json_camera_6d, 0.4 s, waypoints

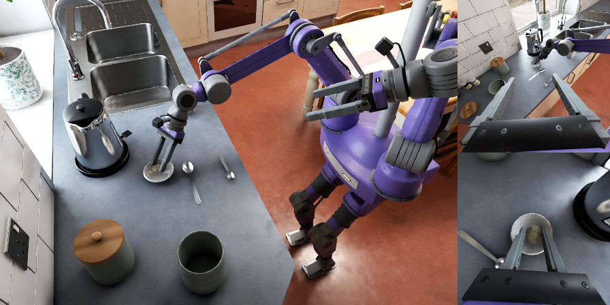R -230 40 1052, -40 87 28, -73 -49 47, 33. L 190 -105 698, -83 16 54, 33 -64 69, 80. Camera 839, -1 -68 -73
{"right": {"position": [-0.230, 0.040, 1.052], "rotation": [-0.548, 0.017, -0.836, -0.733, -0.492, 0.470], "gripper": 0.033}, "left": {"position": [0.190, -0.105, 0.698], "rotation": [-0.456, -0.749, -0.481, 0.330, -0.644, 0.690], "gripper": 0.080}}

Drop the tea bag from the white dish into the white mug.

{"right": {"position": [-0.215, -0.049, 1.079], "rotation": [-0.568, 0.027, -0.822, -0.721, -0.498, 0.482], "gripper": 0.028}, "left": {"position": [0.191, -0.105, 0.699], "rotation": [-0.456, -0.749, -0.481, 0.330, -0.644, 0.690], "gripper": 0.080}}
